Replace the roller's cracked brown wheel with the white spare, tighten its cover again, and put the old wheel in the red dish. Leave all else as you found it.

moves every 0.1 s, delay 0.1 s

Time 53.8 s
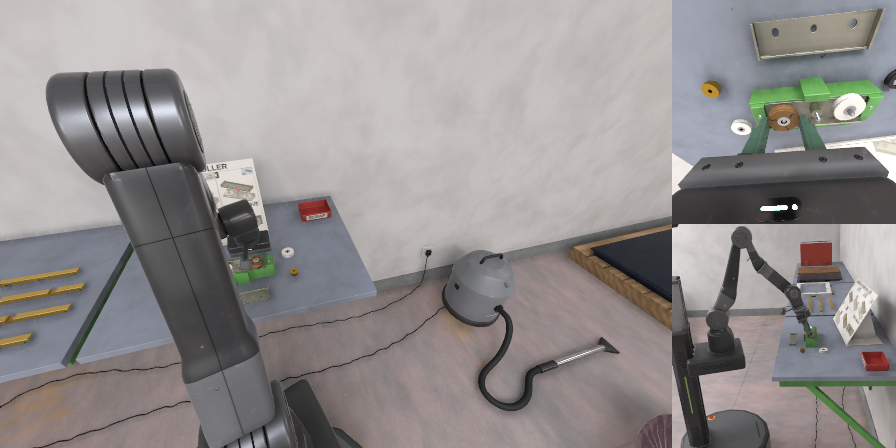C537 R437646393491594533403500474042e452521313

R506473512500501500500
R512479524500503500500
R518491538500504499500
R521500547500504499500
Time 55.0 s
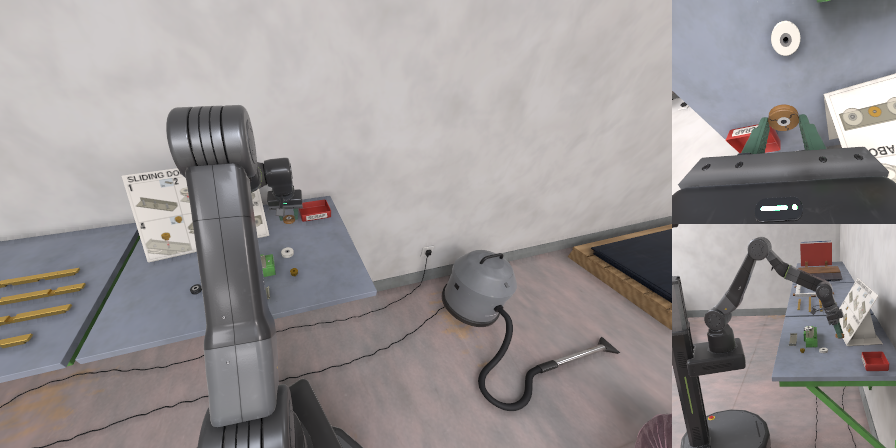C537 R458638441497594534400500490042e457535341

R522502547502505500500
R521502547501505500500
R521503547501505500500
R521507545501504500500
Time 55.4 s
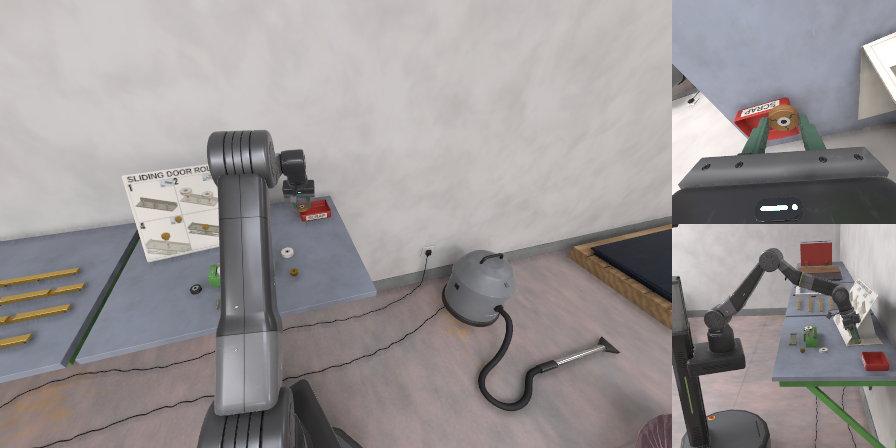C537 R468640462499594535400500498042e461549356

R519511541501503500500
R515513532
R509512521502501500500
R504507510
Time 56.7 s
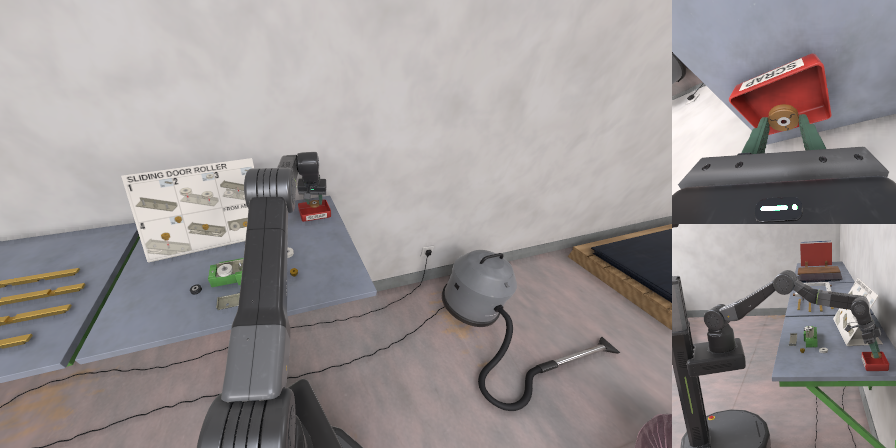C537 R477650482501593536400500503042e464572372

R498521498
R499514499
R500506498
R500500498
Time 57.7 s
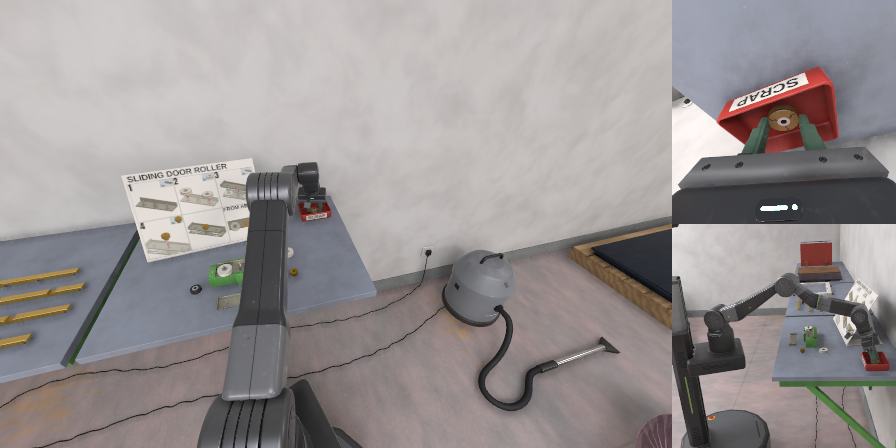C537 R476659482501593536400500503052e464575374

hold
hold
R499494499
R499485499
R499472498
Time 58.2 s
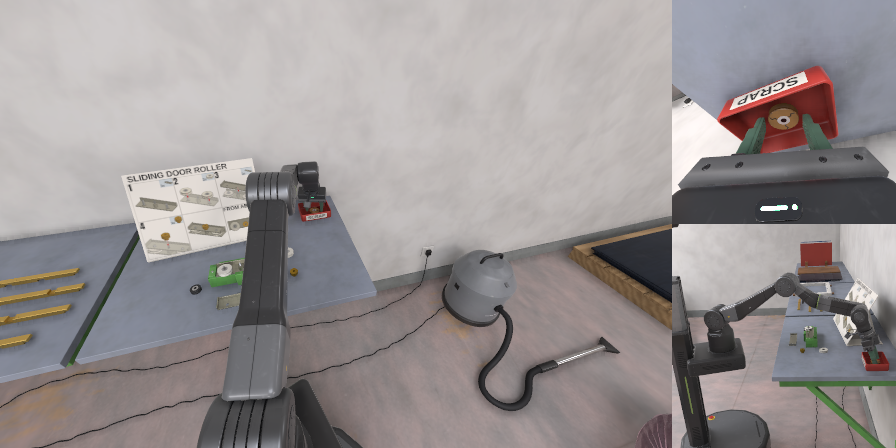C537 R476658482501593536400500503052e464575373

R500459496
R496457486
R491466469500499500500
R486480455499498500500
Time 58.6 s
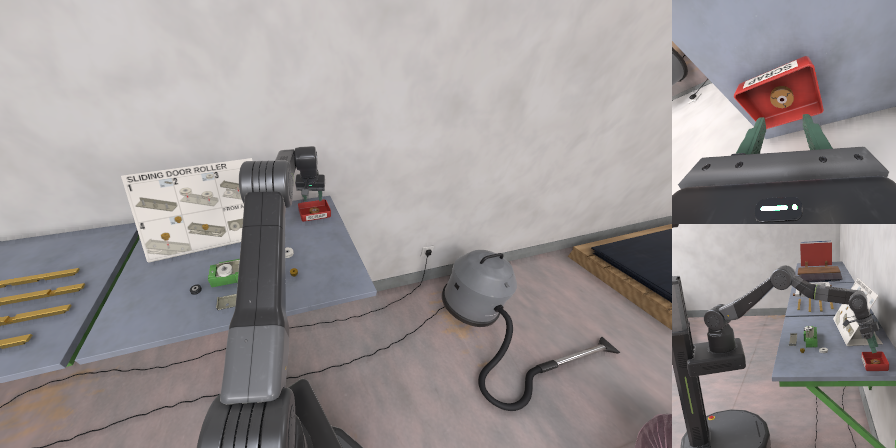C537 R475642478501593536400500503052e464567369

R484491448499497500500
R484498446
R484499445500498500500
R483499445500497500500
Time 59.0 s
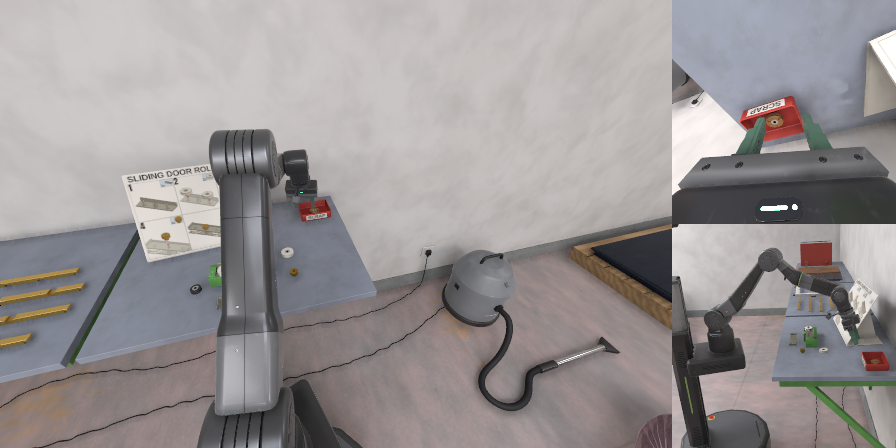C537 R469639459500593536400500500052e461546354

R483499445499497500500
R483500445499498500500
R484501445499498500500
R485508449499498500500
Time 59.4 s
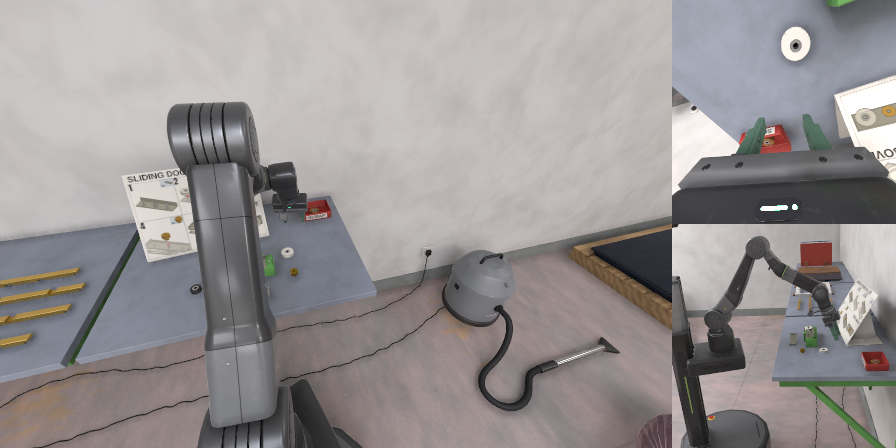C537 R461639433498593536400500496052e459533338

R487520456
R490526468499499500500
R495522481
R498514491
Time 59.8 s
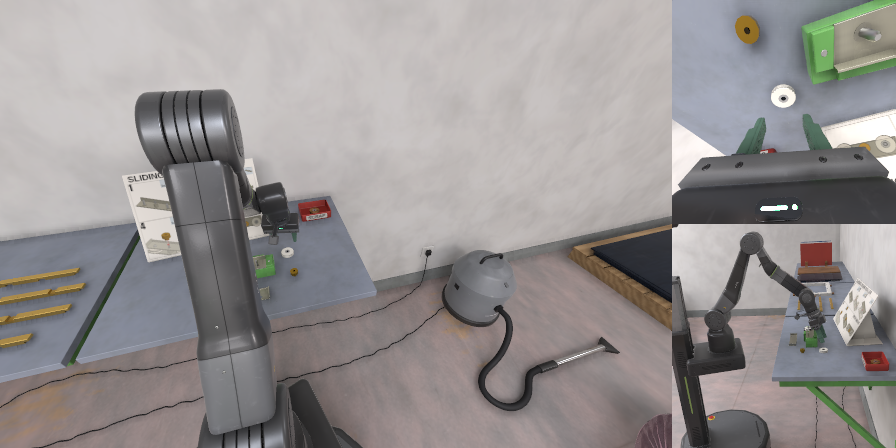C537 R456648416498594535400500494052e457528330

R499506496
hold
hold
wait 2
R501504501501500500503
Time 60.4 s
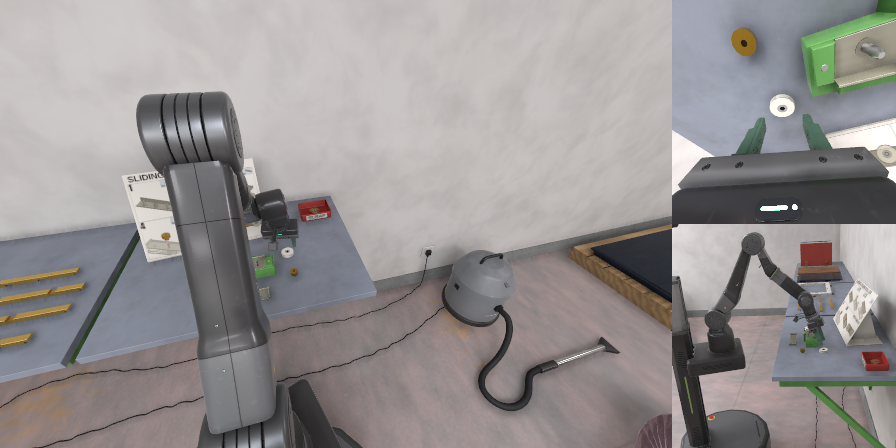C537 R456650415498594535400500494052e456529331

R501510502
R501516503
R501519505
R500517504
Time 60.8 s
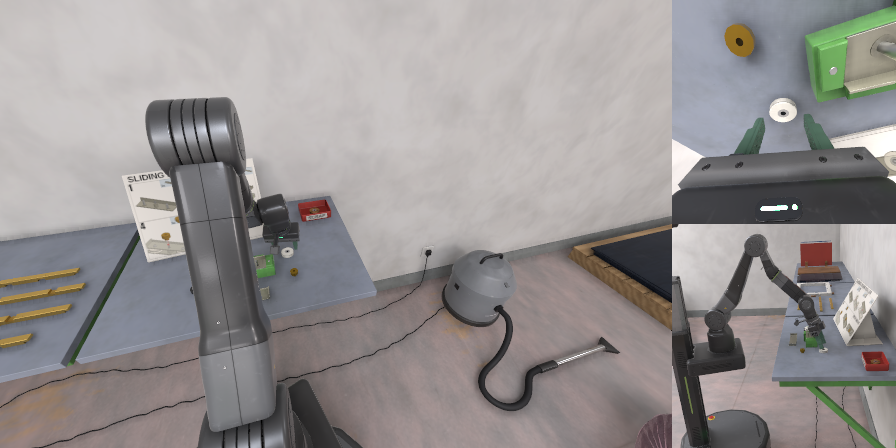C537 R456655416498594535400500494055e455531334

R500512502
hold
R500500499
hold
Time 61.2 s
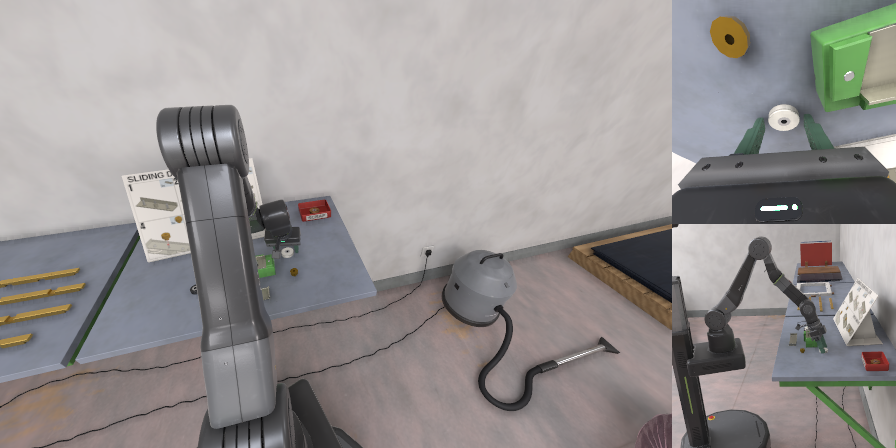C537 R456660418498594535400500494055e454534339

hold
R500499499500500500460
R500499499500500500460
R500499499501500500460
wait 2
R500499499500500500460
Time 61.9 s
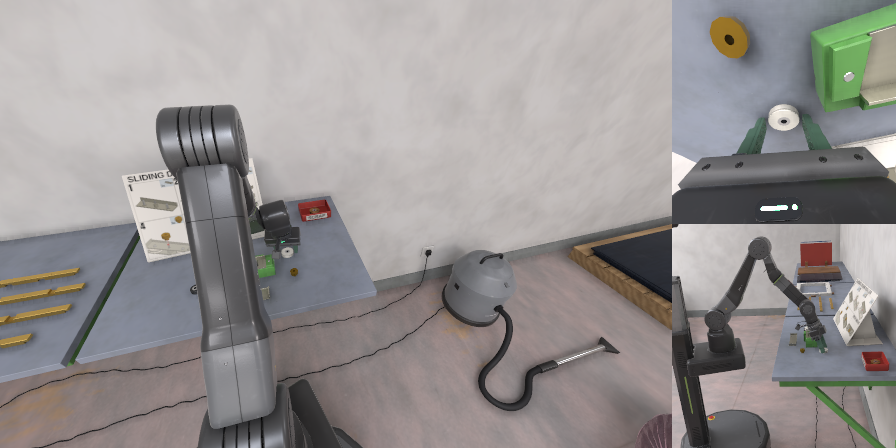C537 R456660418498593536400500494043e454534338

R500499499500500500490
R500499499500500500490
R500495499500500500490
R500487499
R500475498
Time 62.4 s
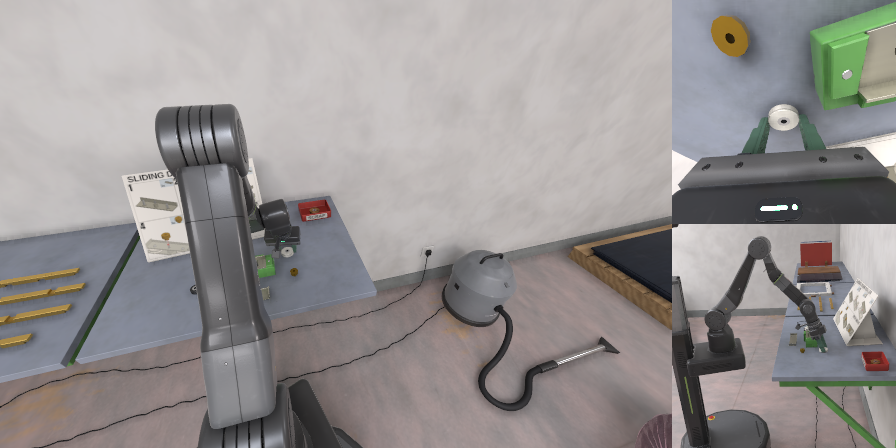C537 R456659418498593536400500494042e455534338

R500463498
R495456493500498500500
R488456484500496500500
R479466474500493500500
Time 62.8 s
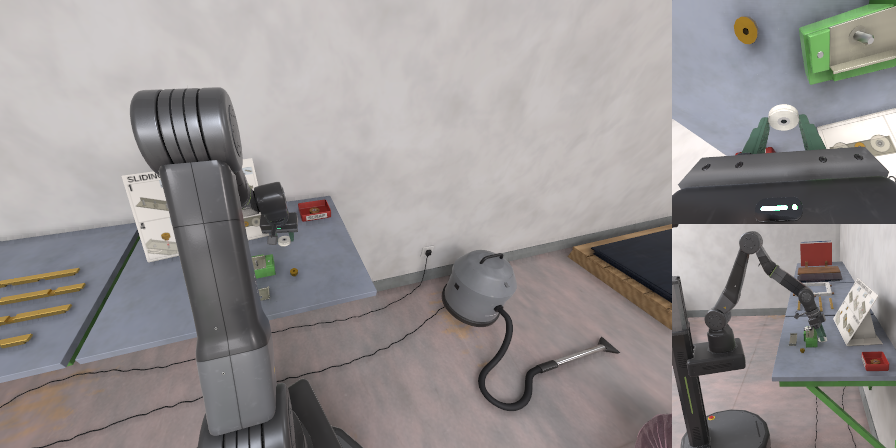C537 R455643416497593536400500491042e456527328

R471483464499490500500
R469498460499490500500
R470507462500491500500
R476510469500494500500
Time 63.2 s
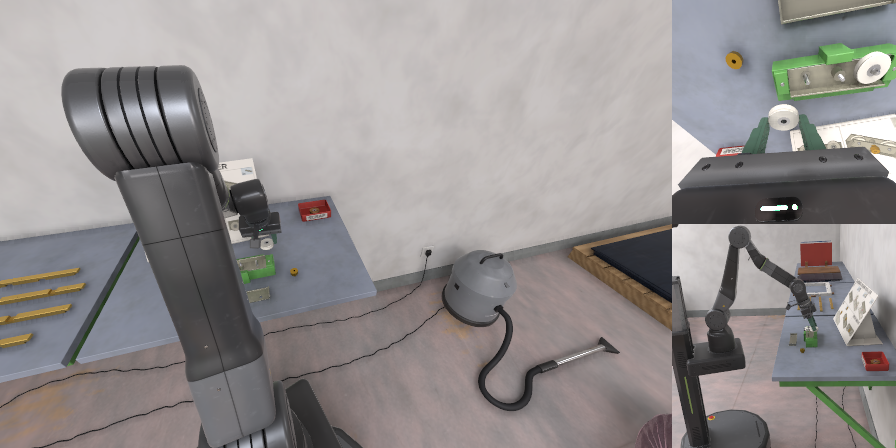C537 R443637401493593535402501478042e455520314

R484510479500497500500
R491507488
R497504495500499501500
R499501498
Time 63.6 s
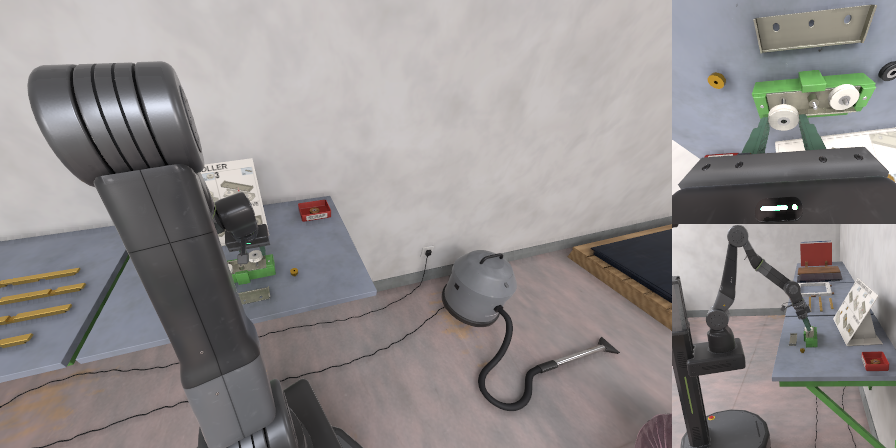C537 R436641393491593535403501474042e453519310

hold
hold
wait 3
R501503499
R501507498
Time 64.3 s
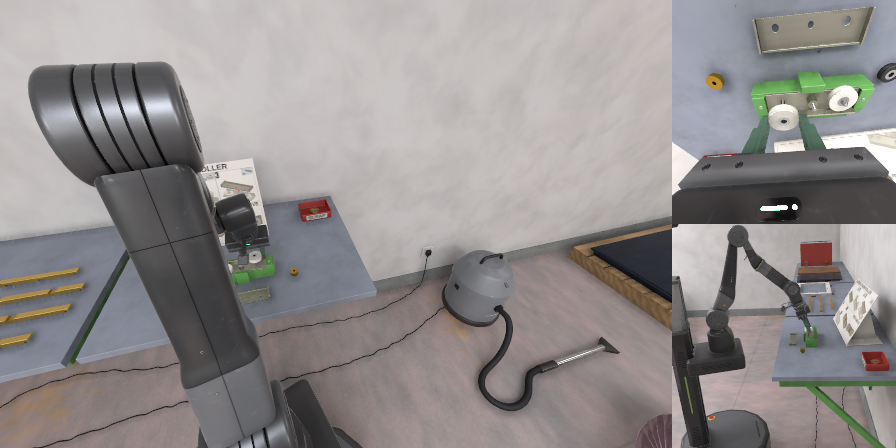C537 R436641393490593535404500473042e453519310

R501508498
R501508499
R501508499
R500509499
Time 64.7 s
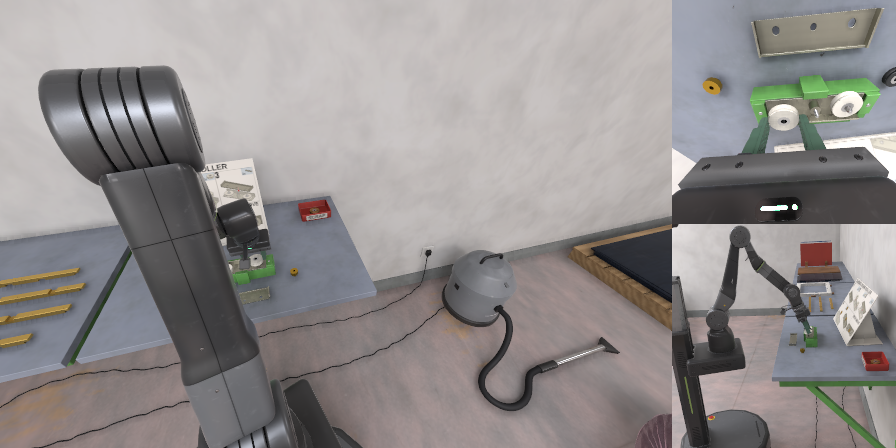C537 R437645393490593535404500473042e452520313

R500509499
R500508499
R500505499
hold
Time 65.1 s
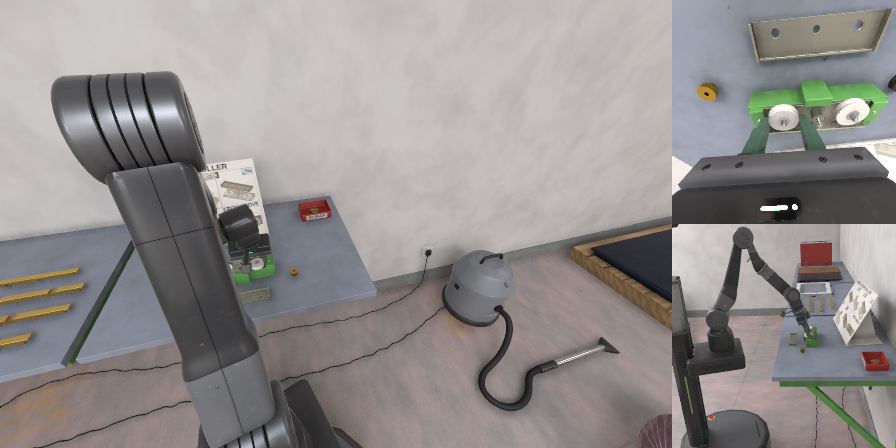C537 R436649393491593535404500473042e451522316

hold
R501499499500500500510
hold
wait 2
R500498499
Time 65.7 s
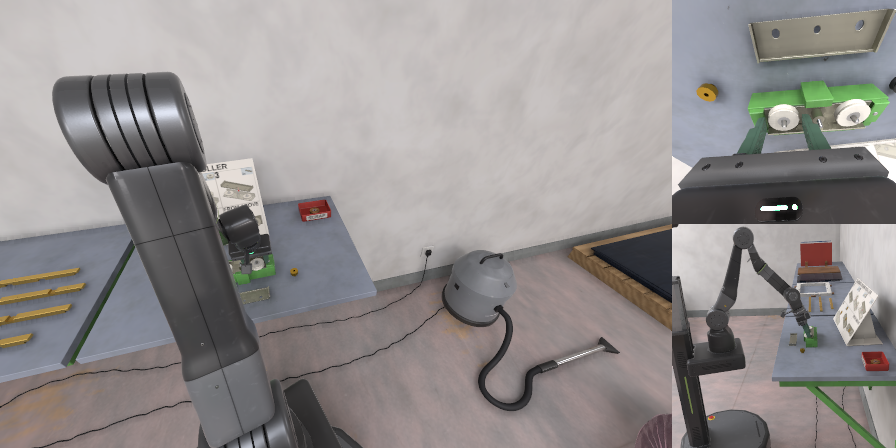C537 R437649393491593535404500473052e451522316

R500491499
R500483499500497499500
R499478496498488495500
R498477491497479491500
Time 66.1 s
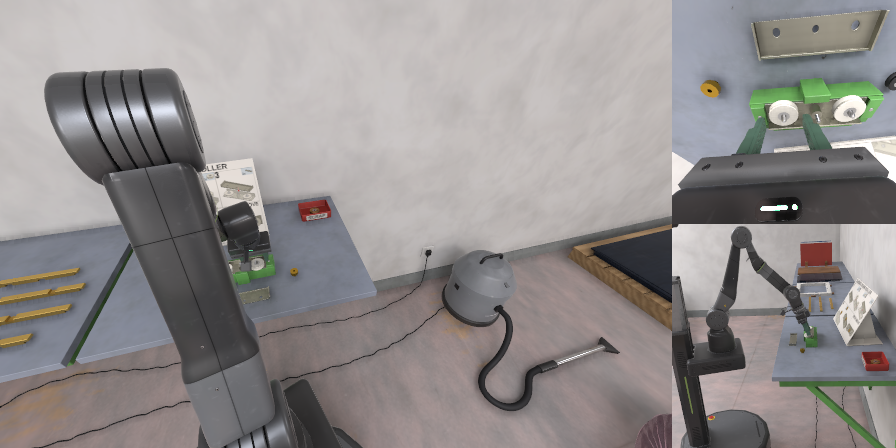C537 R437646393490593534404501472052e452521313

R496485484496472489500
R495495478495469489500
R495501475494468490500
R494502474494468491500
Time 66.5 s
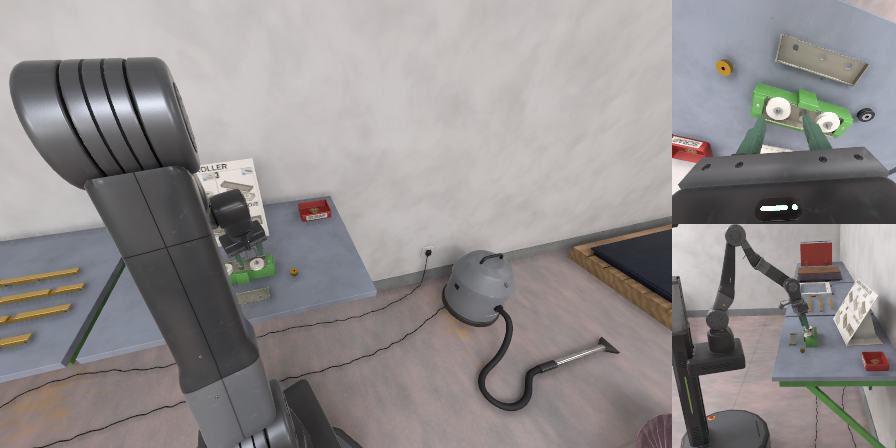C537 R435639386493596525423511437052e453518307

R494502473494467491500
R494502474494467492500
R494504476494467494500
R495508478493467495500
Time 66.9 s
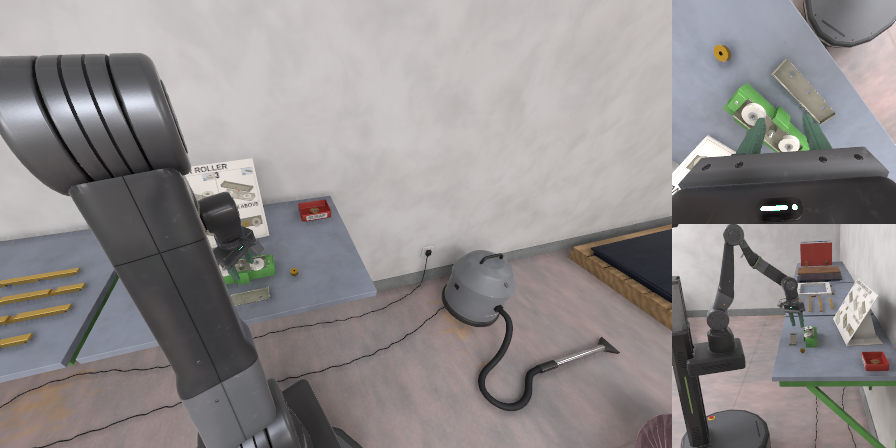C537 R433640376496599515459512410052e453517304

R497514484493468495500
R498519490494471496500
R499518495495478498500
R501513498496486499500
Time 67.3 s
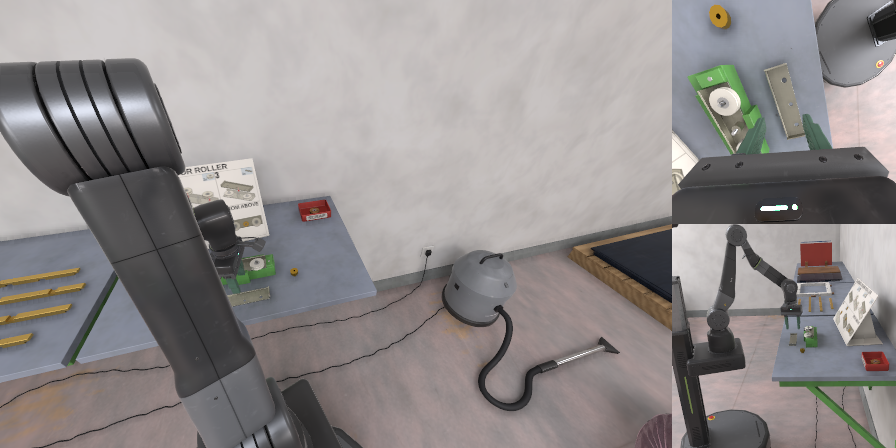C537 R431645369499600504507504400052e449519307

R501507499498493500500
R500502499500497500500
hold
hold
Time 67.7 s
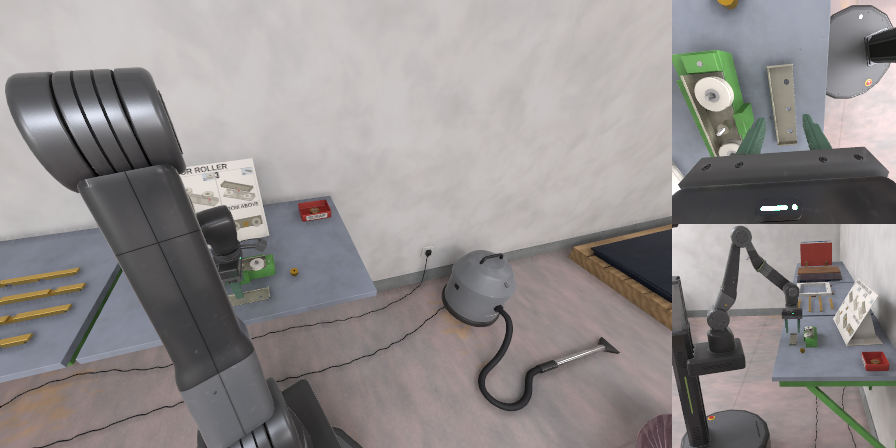C537 R431650368500600500526500403052e447521311

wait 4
R501500500
hold
hold
hold
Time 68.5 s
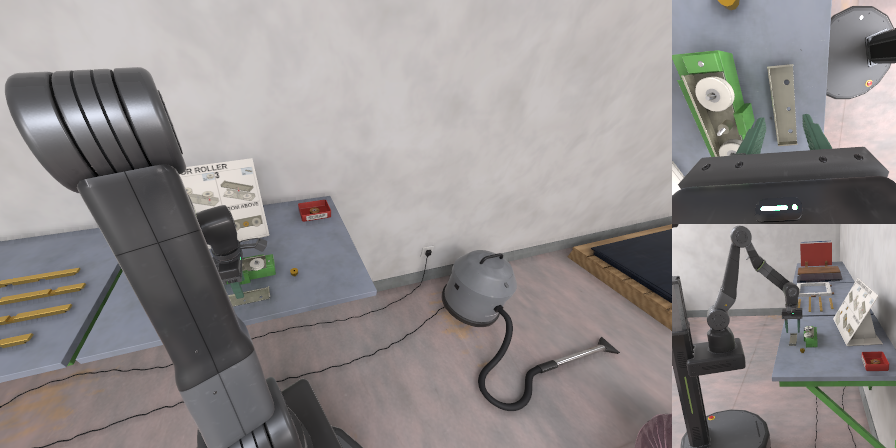C537 R431650368500600500526500403052e447521311

R501506499
R501513499
R502521499
R502525500
R501521500
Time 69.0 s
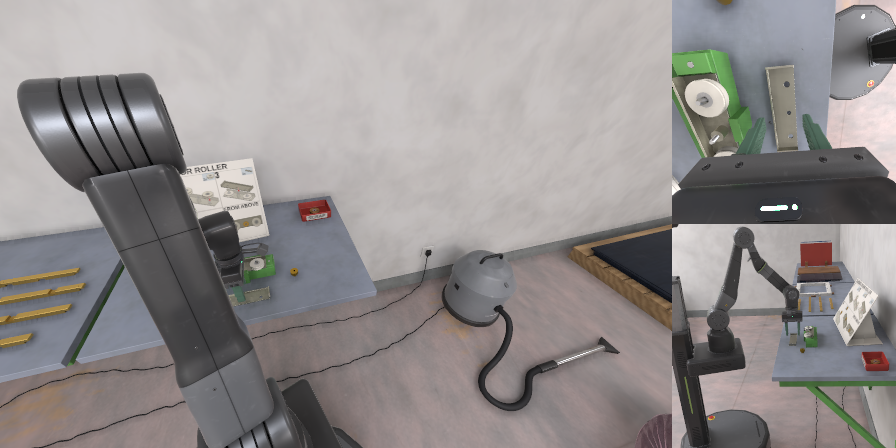C537 R431654368500600500526500403052e445523315

R500515499
R501507499
R501502499
hold
